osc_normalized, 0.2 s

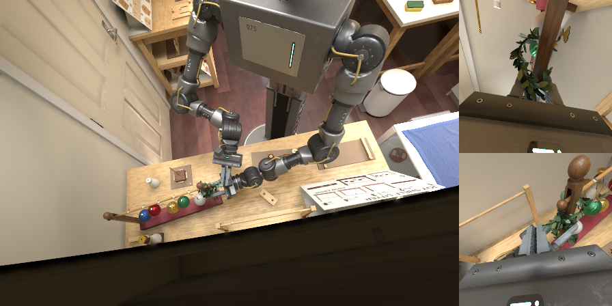R 537 20 254, 82 27 -50, 32 -95 0, 7. L 603 -41 192, 75 -66 6, 66 75 0, 34. Base. Camera 655 253 1104, -25 -30 -92, -51 85 -14

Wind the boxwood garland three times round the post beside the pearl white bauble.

[0.004, 0.002, -0.002, 0.000, 0.000, 0.000, 0.89, 0.000, 0.000, 0.000, 0.000, 0.000, 0.000, 0.44, 0.000, 0.000, 0.000]
